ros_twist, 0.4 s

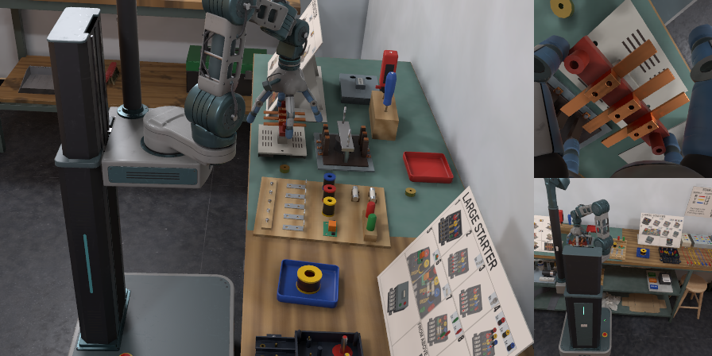R 375 110 100, 0 0 -100, -9 100 0, 152, tips 0 -84 158, 97 0 156, 0 87 158, -99 0 155. Base. Camera 215 -1570 1017, 6 83 -55, 100 -3 6

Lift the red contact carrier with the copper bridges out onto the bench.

twist: {linear: {x: -0.004, y: 0.002, z: -0.025}, angular: {x: 0.00, y: 0.00, z: 0.00}}
gripper: {position: 0.137}
thumb: {thumb_x: 0.000, thumb_y: 0.000, thumb_z: 0.000}
index: {index_x: 0.000, index_y: 0.000, index_z: 0.000}
middle: {middle_x: 0.000, middle_y: 0.000, middle_z: 0.000}
ring: {ring_x: 0.000, ring_y: 0.000, ring_z: 0.000}
cmd_vel: {linear: {x: 0.000, y: 0.000}, angular: {z: 0.000}}
